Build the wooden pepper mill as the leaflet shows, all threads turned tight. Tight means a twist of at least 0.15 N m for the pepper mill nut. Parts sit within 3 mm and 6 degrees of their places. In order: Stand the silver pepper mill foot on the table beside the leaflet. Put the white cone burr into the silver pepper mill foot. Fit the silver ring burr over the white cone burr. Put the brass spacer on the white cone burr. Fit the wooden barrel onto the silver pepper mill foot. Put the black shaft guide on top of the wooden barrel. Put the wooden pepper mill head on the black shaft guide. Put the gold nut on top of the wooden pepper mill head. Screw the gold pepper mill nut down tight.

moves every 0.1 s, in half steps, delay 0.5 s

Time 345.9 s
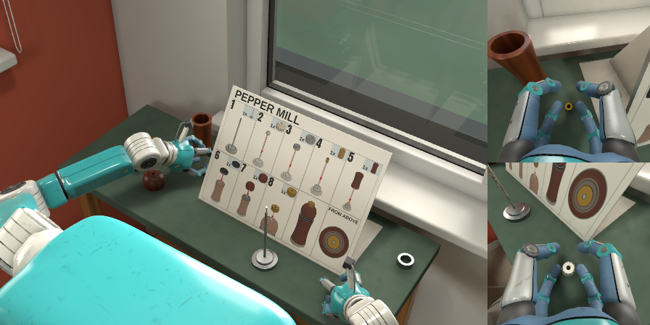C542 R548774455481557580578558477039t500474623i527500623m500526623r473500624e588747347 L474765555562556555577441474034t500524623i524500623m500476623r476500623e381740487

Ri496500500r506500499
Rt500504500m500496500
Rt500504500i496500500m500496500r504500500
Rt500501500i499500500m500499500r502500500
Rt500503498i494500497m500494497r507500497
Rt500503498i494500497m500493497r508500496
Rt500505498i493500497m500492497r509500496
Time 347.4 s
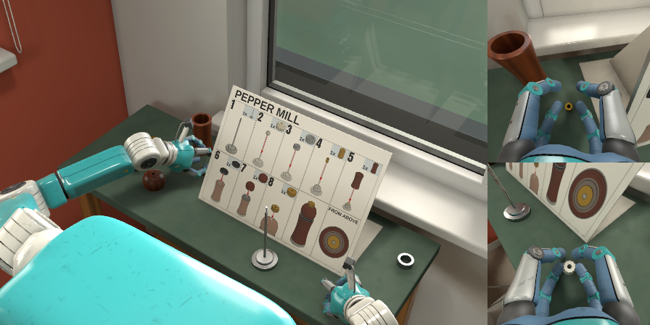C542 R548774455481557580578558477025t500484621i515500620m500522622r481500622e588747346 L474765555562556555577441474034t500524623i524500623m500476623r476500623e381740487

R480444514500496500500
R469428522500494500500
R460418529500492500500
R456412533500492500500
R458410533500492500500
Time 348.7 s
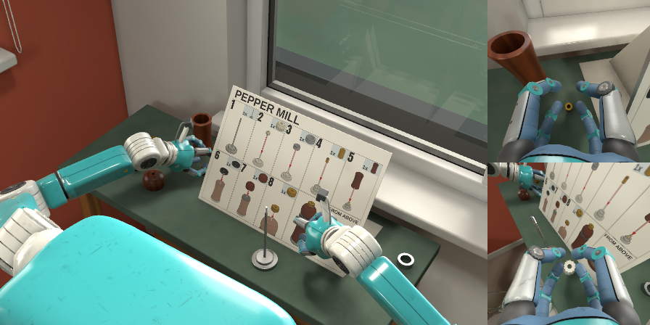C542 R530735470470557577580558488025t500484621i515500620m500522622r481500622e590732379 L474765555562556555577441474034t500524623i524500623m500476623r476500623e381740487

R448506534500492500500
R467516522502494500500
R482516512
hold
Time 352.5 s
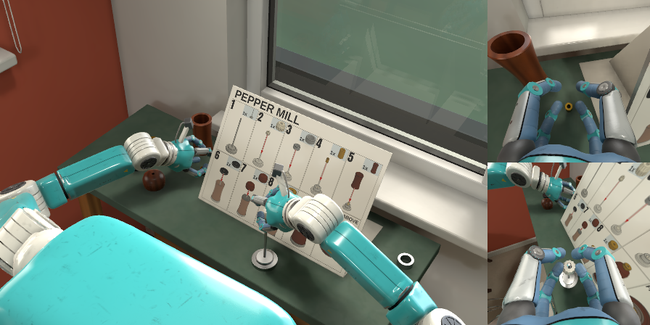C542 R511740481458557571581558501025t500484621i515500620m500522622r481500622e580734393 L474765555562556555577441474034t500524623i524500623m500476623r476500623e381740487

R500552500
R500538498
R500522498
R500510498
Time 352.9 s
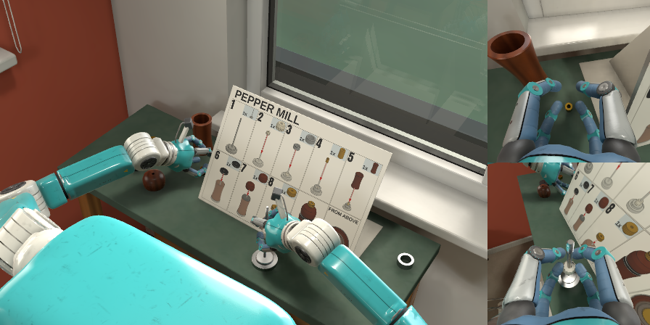C542 R510756481458557571581558501025t500484621i515500620m500522622r480500622e578743388 L474765555562556555577441474034t500524623i524500623m500476623r476500623e381740487

hold
hold
hold
R498498500
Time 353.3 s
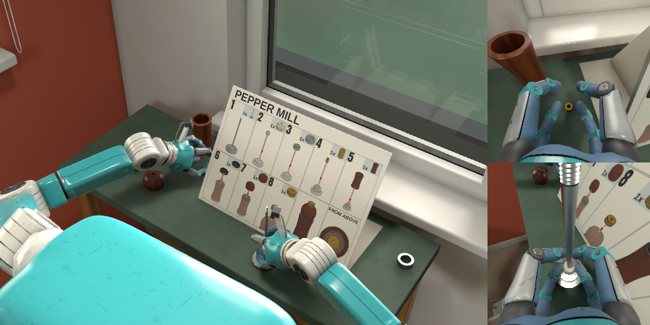C542 R511767481458557571581558501024t500484621i515500620m500522622r480500622e576747385 L474765555562556555577441474034t500524623i524500623m500476623r476500623e381740487

R498502500
R498504500
R500506498
R500506498
R500508500
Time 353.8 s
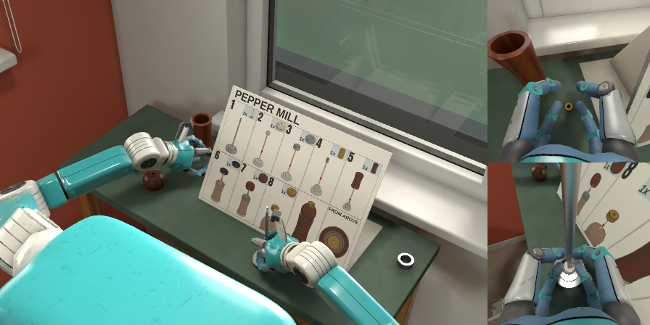C542 R511768481458557571581558501025t500484621i515500620m500522622r480500622e576747385 L474765555562556555577441474034t500524623i524500623m500476623r476500623e381740487

R498508500
R498508498
R500498500
R500496498
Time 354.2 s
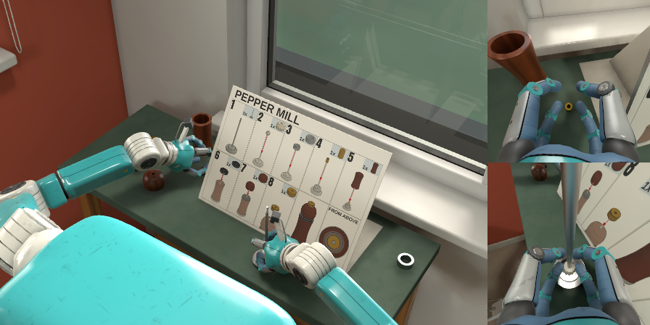C542 R511770481458557571581558501025t500484621i515500620m500522622r480500622e576748385 L474765555562556555577441474034t500524623i524500623m500476623r476500623e381740487

hold
Rm500493498
hold
hold
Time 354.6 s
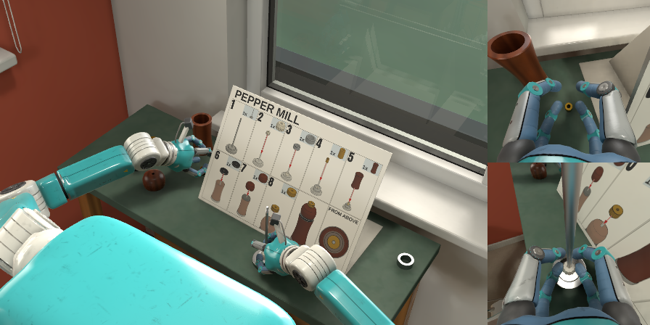C542 R511771481458556571581558502024t500484621i515500620m500521622r480500622e575748385 L474765555562556555577441474034t500524623i524500623m500476623r476500623e381740487

hold
R498494498t500499500i501500501m500494498r506500498
R498490498t500495501i506500502m500499500r500500499
Rt500491502i510500503m500503501r495500501
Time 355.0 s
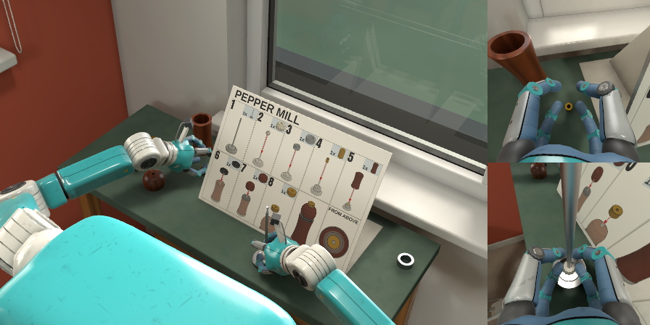C542 R511771481458557571581558501024t500484621i515500620m500522622r480500622e575748385 L474765555562556555577441474034t500524623i524500623m500476623r476500623e381740487

Rt500491502i510500503m500504501r494500501
Rr495500500
R500496500m500503500r497500500
R500494498i502500500m500501500
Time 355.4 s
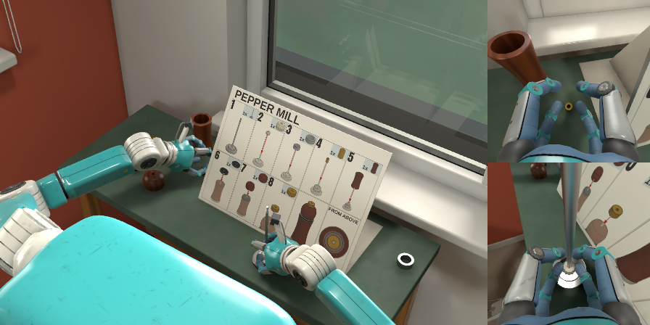C542 R511770481458557571581558501025t500484621i515500620m500522622r480500622e575748385 L474765555562556555577441474034t500524623i524500623m500476623r476500623e381740487

R503482494
R506470487t500496500i504500500m500503500r496500500
R513460473t500488500i512500500m500512500r488500500
R523458462t500488500i512500500
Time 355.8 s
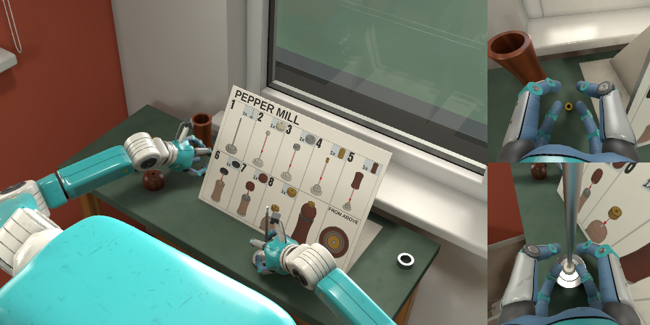C542 R510770481458557571581558501038t500474623i525500623m500526623r474500623e575748385 L474765555562556555577441474034t500524623i524500623m500476623r476500623e381740487

R543466459500502500500
R561478461500506500500r496500500
R579484461502508500500
R589486460502508500500
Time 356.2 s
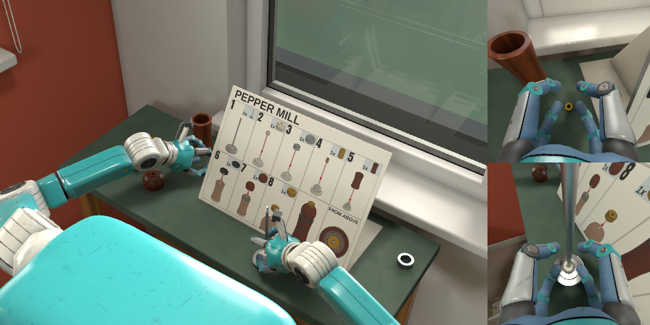C542 R512766479458557571581558501043t500472623i528500623m500528623r472500623e578746383 L474765555562556555577441474034t500524623i524500623m500476623r476500623e381740487

R597486463502510500500
R599488468502514500500
R598492474502518500500
R599492480502520500500e521472442
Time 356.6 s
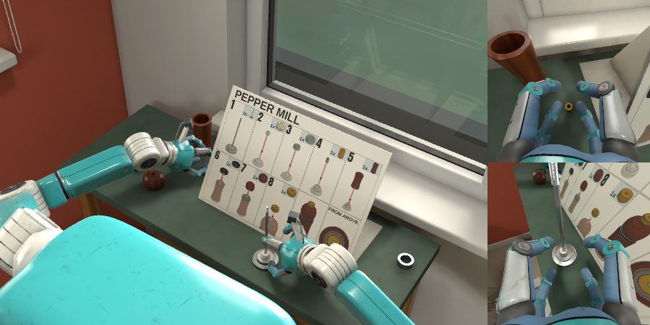C542 R523759471460556572581558499063t500461623i538500623m500538623r462500623e587742372 L474765555562556555577441474034t500524623i524500623m500476623r476500623e381740487

R602494492502524500500e515476456
R602498504502528500500e508488471
R599502518502532500500e499504490
R595506532502534500500e493514509
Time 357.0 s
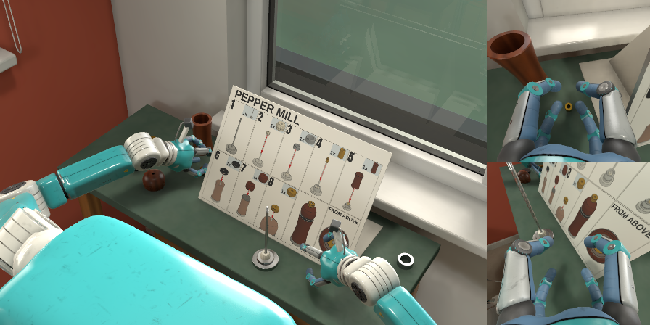C542 R545757463467555577581559492064t500461623i539500623m500538623r462500623e595736357 L474765555562556555577441474034t500524623i524500623m500476623r476500623e381740487

R585510547502532500500
R576514556502530500500
R560516554502526500500
R545516546502522500500
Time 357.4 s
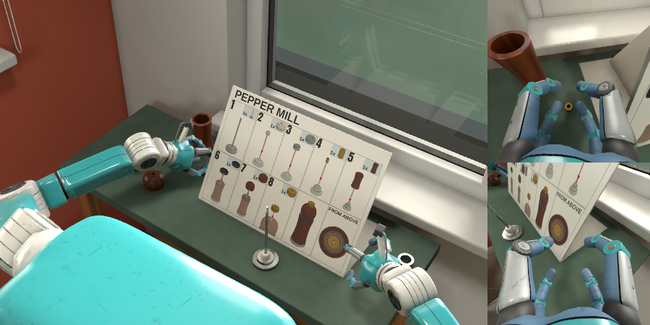C542 R568757463482554582578559478064t500461623i539500623m500538623r462500623e597733350 L474765555562556555577441474034t500524623i524500623m500476623r476500623e381740487

R526516531502516500500
R512514518500510500500
R503506506
hold
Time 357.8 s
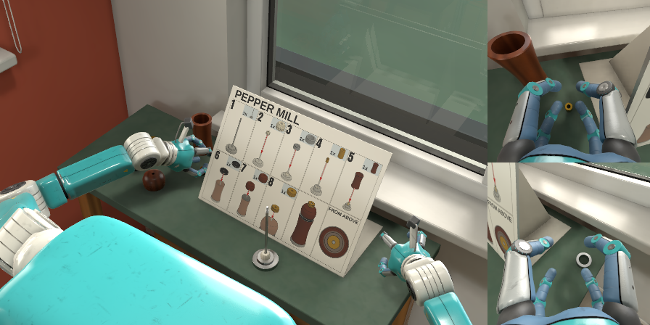C542 R586760474502553585570560461064t500461623i539500623m500538623r462500623e594737358 L474765555562556555577441474034t500524623i524500623m500476623r476500623e381740487

hold
R498506500502500498500
R498516500
R498522498
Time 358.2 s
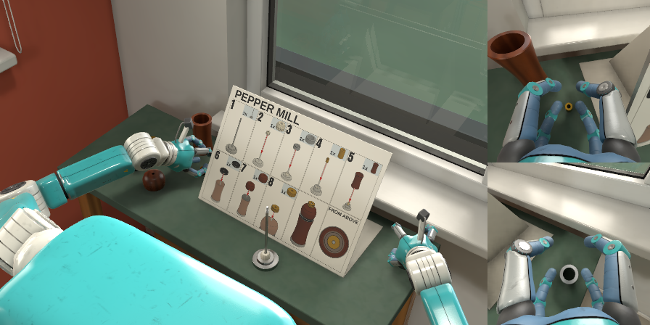C542 R592764480510553584565560454064t500461623i539500623m500538623r462500623e591740363 L474765555562556555577441474034t500524623i524500623m500476623r476500623e381740487

R500524498
R500522498
R498514498
R498506498
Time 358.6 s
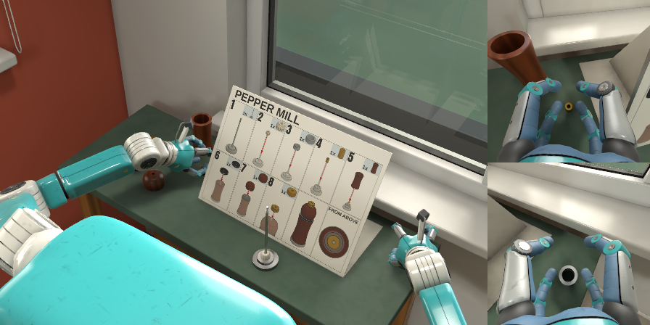C542 R591766480511552585566560455064t500461623i539500623m500538623r462500623e590742363 L474765555562556555577441474034t500524623i524500623m500476623r476500623e381740487

hold
hold
Rt500505500i495500500m500496500r504500500
Rm500495500r505500500
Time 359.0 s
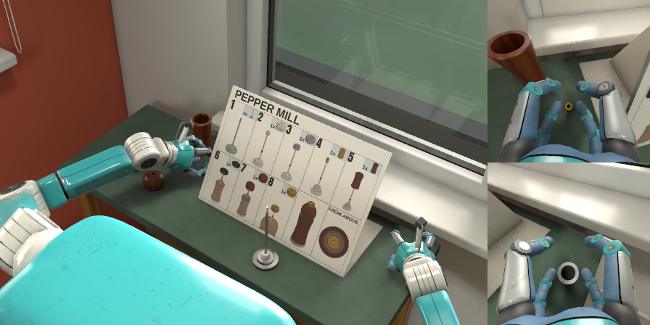C542 R591771480511552585566560455064t500461623i539500623m500538623r462500623e589744362 L474765555562556555577441474034t500524623i524500623m500476623r476500623e381740487

Rt500505500i495500500m500495500r505500500
Rt500505500i494500500m500495500r505500500
Rt500502499i497500499m500498499r502500499
Rt500505498i493500498m500493498r507500498
Rt500508497i488500496m500487496r513500496
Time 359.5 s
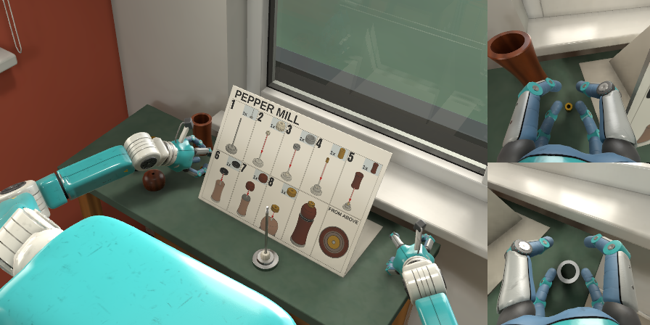C542 R591772480511552585566560455060t500463623i537500623m500537623r463500623e589744362 L474765555562556555577441474034t500524623i524500623m500476623r476500623e381740487

Rt500510497i485500495m500483495r517500495
Rt500507498i489500496
Rt500503500i495500499m500486496r514500496
Rt500492503i512500504m500499501r501500501
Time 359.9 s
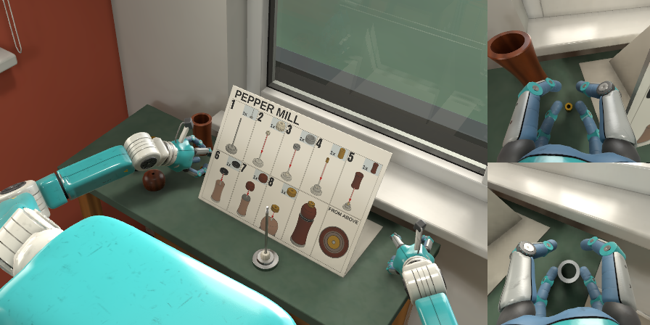C542 R591772480511552585566560455052t500468623i531500623m500534623r467500623e589744362 L474765555562556555577441474034t500524623i524500623m500476623r476500623e381740487

Ri513500505m500498501
Rr502500501
Rt500498501m500496500r504500500
Rm500495499
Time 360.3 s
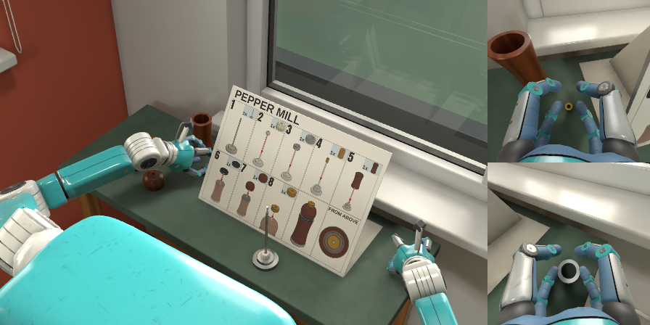C542 R591772480511552585566560455040t500478620i518500618m500531622r469500622e589744362 L474765555562556555577441474034t500524623i524500623m500476623r476500623e381740487

R500494500r505500499
R498480498500498500500m500494499r506500499
R497462496500496500500
R490438487500494500500r507500498
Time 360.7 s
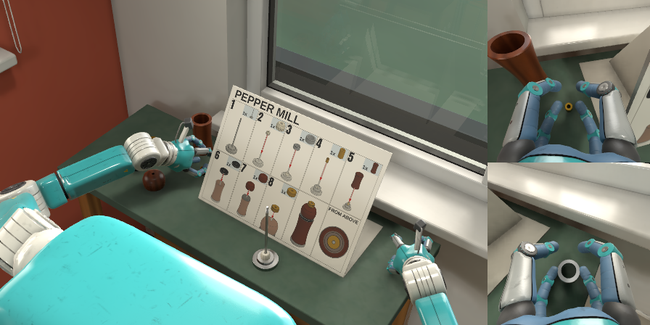C542 R591772480511552585566560455049t500470623i529500623m500533624r467500624e589744362 L474765555562556555577441474034t500524623i524500623m500476623r476500623e381740487

R480420479500490500500m500494498
R467410472500486500500m500493498r507500498
R457406471500484500500r507500498
R449408474500480500500m500492498r508500498
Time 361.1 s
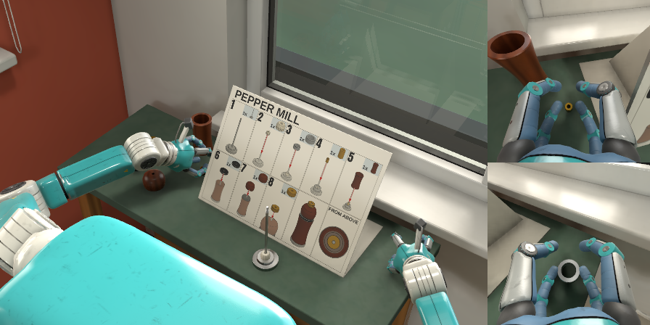C542 R591769480510552585566560455049t500470623i530500623m500532624r467500624e590742362 L474765555562556555577441474034t500524623i524500623m500476623r476500623e381740487

R440412483500478498500
R432418492500480500500e516452518
R425422501500480500500m500491497r508500497e510458531
R420430509500482500500r509500497
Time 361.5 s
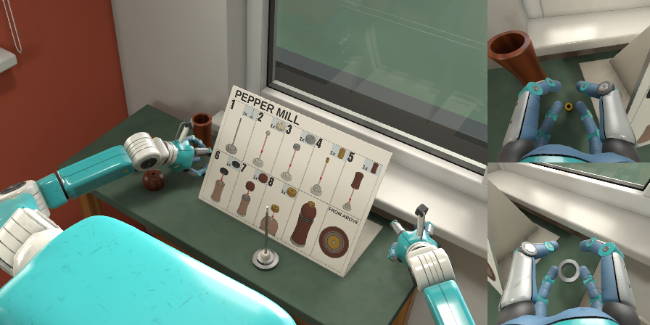C542 R586752475503552585570560461048t500470623i530500623m500532624r468500624e596733359 L474765555562556555577441474034t500524623i524500623m500476623r476500623e381740487

R414438514500482500500m500491497
R411446519500484500500m500491497
R406454525500486500500m500490497r510500497
R404466527500486500500
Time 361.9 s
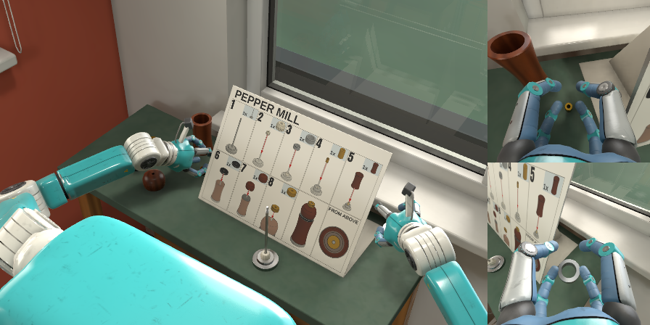C542 R572734473490552585575560472048t500470623i530500623m500532624r468500624e599723362 L474765555562556555577441474034t500524623i524500623m500476623r476500623e381740487

R402476528500488500500
R400484528500490500500
R398494528500490500500m500489498r511500497
R402506526500492500500
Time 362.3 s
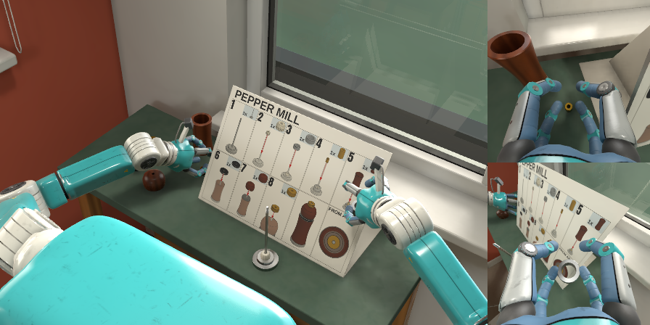C542 R553721476479552583578560482048t500470623i530500623m500531623r468500623e597719376 L474765555562556555577441474034t500524623i524500623m500476623r476500623e381740487

R406512525500494500500
R419518520500494500500r512500497
R436522514m500488497
R459522509500496500500
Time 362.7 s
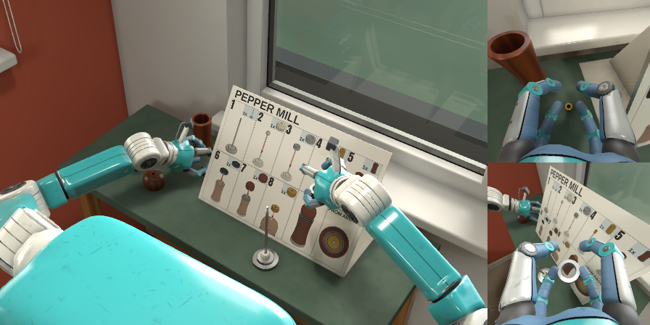C542 R531717483472553580579560489048t500470623i530500623m500531623r468500623e589718392 L474765555562556555577441474034t500524623i524500623m500476623r476500623e381740487

R477516503m500488496
R492508501r512500496
Rm500487496r513500496
R498498498
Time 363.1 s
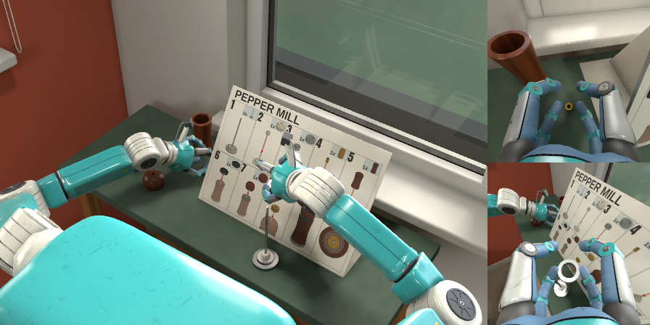C542 R512721488468553579580559492048t500470623i530500623m500531624r469500623e579720403 L474765555562556555577441474034t500524623i524500623m500476623r476500623e381740487

hold
Rm500487496
Rr514500496
R501498492
